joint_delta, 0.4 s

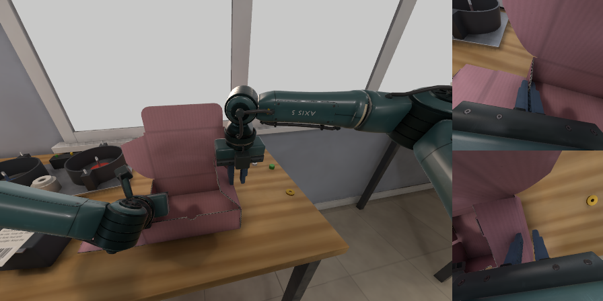R joints 109 34 -98 103 -81 88 -109, 458 -120 909, 13 -2 -99, -4 -100 1, 20. L joints 111 30 -125 128 -148 77 -63, 495 114 848, 83 3 -56, 3 -100 0, 2. Torso joints 250. Base. Head -12 30. Camera 116 -19 1203, 85 -18 -50, -21 -98 0

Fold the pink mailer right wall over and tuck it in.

R482491494503487481507513 L488495492491490499505498 T499 B500500500
